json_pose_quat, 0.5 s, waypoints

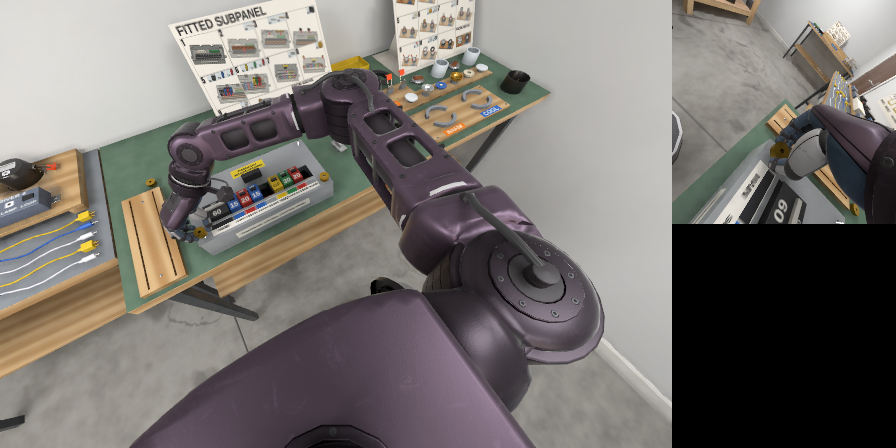R 441 118 939, 0 1 -100, -18 98 1, 19, tips 13 22 104, 18 54 106, 4 54 105, -11 47 102, -24 49 92. Base. Camera 107 -33 1381, 41 -23 -88, -50 -87 0
{"arm": {"position": [0.441, 0.118, 0.939], "rotation": [0.000, -0.090, 0.996, 0.003], "gripper": 0.019, "thumb": [0.013, 0.022, 0.104], "index": [0.018, 0.054, 0.106], "middle": [0.004, 0.054, 0.105], "ring": [-0.011, 0.047, 0.102], "little": [-0.024, 0.049, 0.092]}, "base": [0.000, 0.000, 0.000]}

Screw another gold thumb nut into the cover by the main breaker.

{"arm": {"position": [0.441, 0.118, 0.935], "rotation": [-0.002, -0.090, 0.996, -0.001], "gripper": 0.004, "thumb": [0.014, 0.032, 0.102], "index": [0.017, 0.048, 0.104], "middle": [0.003, 0.052, 0.104]}}
